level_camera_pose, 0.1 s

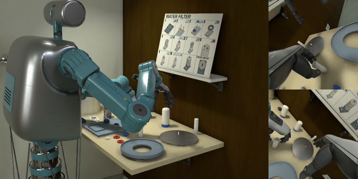R 129 423 1429, 0 100 0, 74 0 68, 96, tips 15 -12 123, 21 106 124, 4 106 125. L 36 537 1550, 0 100 0, -100 0 5, 31, tips 15 -24 125, 23 -71 125, 6 -70 125. Base. Camera 618, 0 23 97, 100 -1 0
R532606607500600500574500568096t500500500i500500500m500500500 L509634637500600500400500505031t500500500i500500500m500500500 B500500500

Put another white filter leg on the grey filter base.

L509636637500600500400500505023t500495500i500504500m500505500
